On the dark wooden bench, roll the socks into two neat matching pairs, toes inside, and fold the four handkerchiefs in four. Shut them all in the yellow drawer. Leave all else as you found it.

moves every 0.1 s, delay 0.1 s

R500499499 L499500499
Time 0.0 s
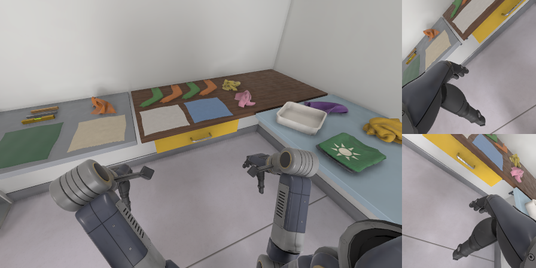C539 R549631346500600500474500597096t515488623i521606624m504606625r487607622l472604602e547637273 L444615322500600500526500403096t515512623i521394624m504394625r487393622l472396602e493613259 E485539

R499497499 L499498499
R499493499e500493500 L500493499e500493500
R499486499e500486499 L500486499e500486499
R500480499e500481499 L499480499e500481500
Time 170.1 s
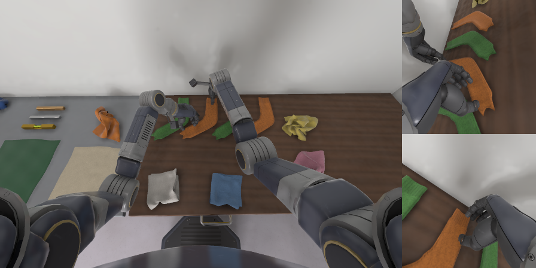C558 R513654399500600500503500600040t515519625i521574625m504574625r487575622l472577609e537608298 L485655357500600500413500451040t515481625i521426625m504426625r487425622l472423609e439626277 E500557

R500505501 L500504498
R500505500 L500503498
R500504500 L500503499
R500504499 L500503499
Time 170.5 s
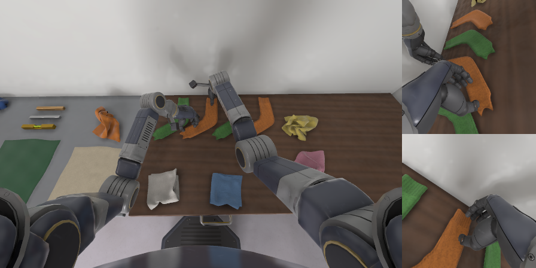C558 R513657400500600500503500600040t515519625i521574625m504574625r487575622l472577609e537607299 L485657357500600500413500451040t515481625i521426625m504426625r487425622l472423609e439626276 E500557

R500502499
hold
hold
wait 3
L501498500
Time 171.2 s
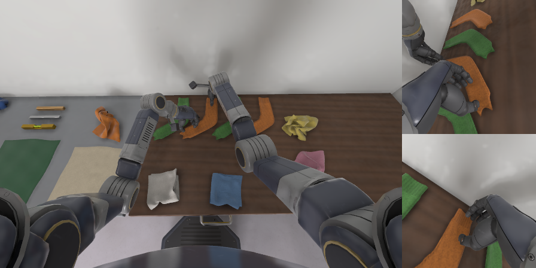C558 R513657400500600500503500600040t515519625i521574625m504574625r487575622l472577609e537607299 L485657357500600500413500451040t515481625i521426625m504426625r487425622l472423609e439626276 E500557

hold
hold
hold
R501500498 L500501498
R501502498 L500503498
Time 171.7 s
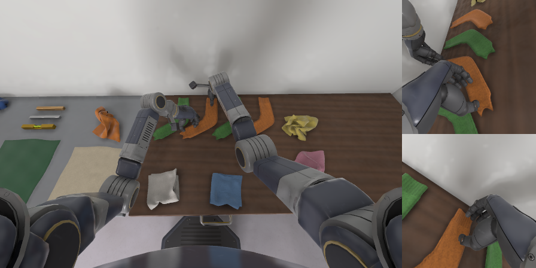C558 R513658400500600500503500600040t515519625i521574625m504574625r487575622l472577609e537607299 L485657357500600500413500451040t515481625i521426625m504426625r487425622l472423609e439626276 E500557

R500504498 L500505499
R500506499 L500507499
R500507499 L500508499
R501506499500500501500 L500508499499500500500
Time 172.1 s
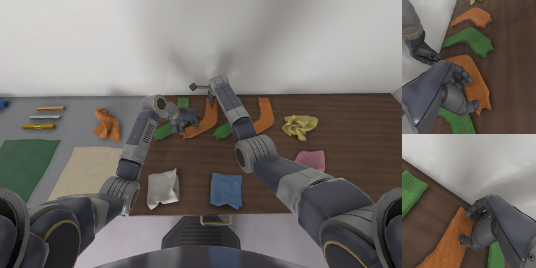C558 R513660400500600500503500600040t515519625i521574625m504574625r487575622l472577609e537607299 L485660357500600500413500451040t515481625i521426625m504426625r487425622l472423609e440627275 E500557

R501505498 L500506498
R500503498 L500503499
hold
R500499499 L500500499
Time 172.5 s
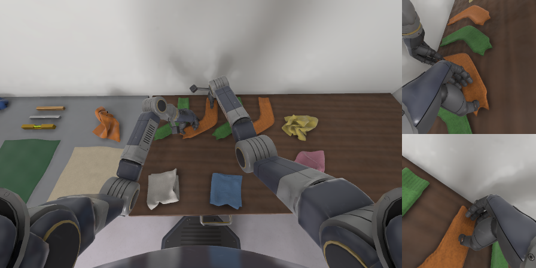C558 R513662400500600500503500600040t515519625i521574625m504574625r487575622l472577609e537607298 L485662357500600499413500451040t515481625i521426625m504426625r487425622l472423609e440627275 E500557

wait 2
R501500499 L501500499
R500501498 L501501499
R500501498
R500501499 L500501498
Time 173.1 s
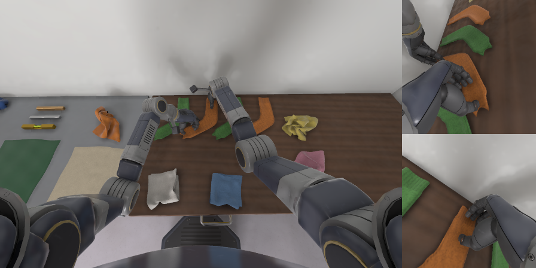C558 R513663400499600500503500600040t515519625i521574625m504574625r487575622l472577609e537607298 L485663357500600499413500451040t515481625i521426625m504426625r487425622l472423609e440627275 E500557

R501501499 L500501498
L500501499
R501501498
hold
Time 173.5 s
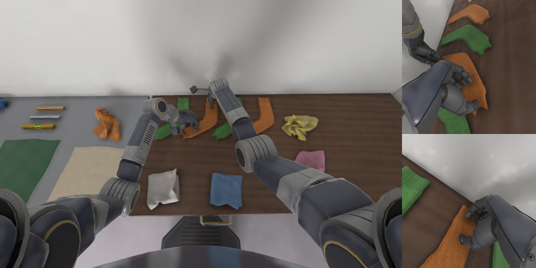C558 R513663400499600500503500600040t515519625i521574625m504574625r487575622l472577609e537607299 L485663357500600499413500451040t515481625i521426625m504426625r487425622l472423609e440627274 E500557

R500501499 L500500499
R500501499 L500501499
hold
R500501498
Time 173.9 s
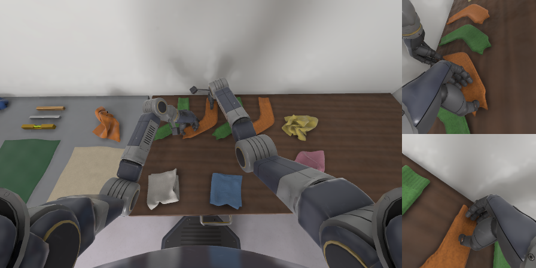C558 R513664400499600500503500600040t515519625i521574625m504574625r487575622l472577609e537607299 L485664357500600499413500451040t515481625i521426625m504426625r487425622l472423609e440627274 E500557

R500501498 L500500499
R500501499 L500501499
hold
R501499499
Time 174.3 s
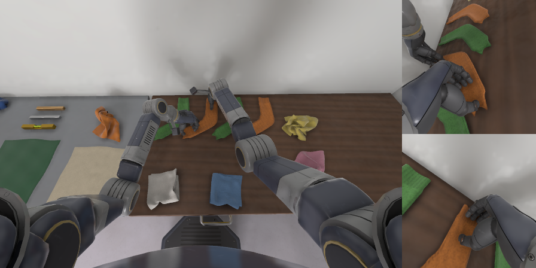C558 R513665400500600500503500600040t515519625i521574625m504574625r487575622l472577609e537607299 L485664357500600499413500451040t515481625i521426625m504426625r487425622l472423609e440627274 E500557

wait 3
R500500498t500506500i500496500m500496500r500495500l500496500 L501499500t500494499i500504500m500504500r500505500l500505500
R500501496 L502499500t500494499
R500501495t500505500i500496500m500496500r500495500l500495500 L503499500t500495500i500504500m500504500r500505500l500505500
R500501496t500505500i500496500m500496500r500495500l500495500 L503499500t500497500i500504500m500504500r500506500l500505500
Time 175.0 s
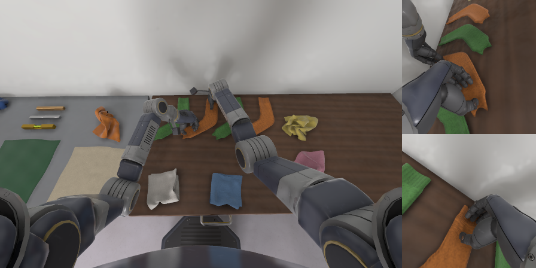C558 R513665399499600500503500600031t515524625i521570625m504571625r487570622l472573609e537608298 L486664357500600499413500451031t515476624i521430625m504430625r487430622l472428609e440627275 E500557

R500501496t500504500i500496500m500496500r500495500l500495500 L503499501t500497500i500504500m500504500r500506500l500505500
R500502496t500504500i500496500m500496500r500495500l501495500 L503500501t500497500i500504500m500504500r500506500l500505500
R501502496t500505500i500496500m499496500r500495500l501494500 L503500501t500497500i500504500m500504500r500506500l500505500
R501502495t500505500i500496500m499496500r500495500l500494500 L503500500t500497500i500504500m500504500r500506500l500505500
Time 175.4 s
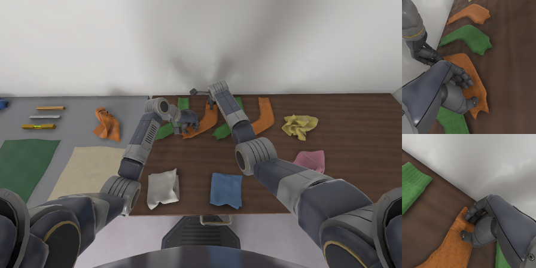C558 R513666398499600500503500600022t515529625i521566625m504566625r487564622l473566609e537609297 L487664358500600499413500451022t515472624i521435625m504435625r487438622l472435609e440626276 E500557

R501503495t500505499i500496500m500496500r500495500l500495500 L503499500t500496500i500504500m500504500r500506500l500505500
R501503495t500505499i500496500m500496500r500495500l500495500 L502499501t500496500i500504500m500504500r500506500l500505500
R501503495t500505500i500496500m500496500r500495500l500494500 L502499501t500496500i500504500m500504500r500506500l501505500
R501504495i500495500m500496500r500495500l500494500 L503499501t500496500i500504500m500504500r500506500l501505500
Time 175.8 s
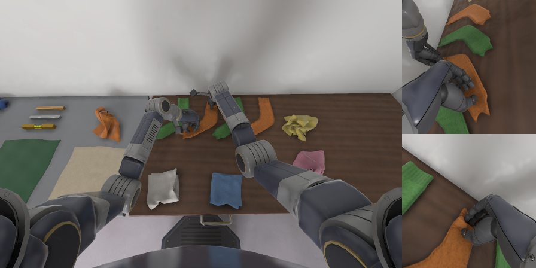C558 R513666397499600500503500600011t515534624i521561625m504560625r487557622l472559609e537610296 L488664359500600499413500451013t515468624i521440625m504440625r487445622l472441609e441626277 E500557

R501504495t500504500i500495500m500496500r500495500l500494500 L503500501t500496500i500505500m500504500r500506500l500505500
R501504494t500505500i500495500m500496500r500494500l500494500 L503500501t500496500i500505500m500504500l500504500
Rt500504500i500495500m500496500r500494500l500494500 Lt500496500i500505500m500504500r500500499
Rt500504500i500495500m500496500r500495500 Lt499496500i500505500m500504500
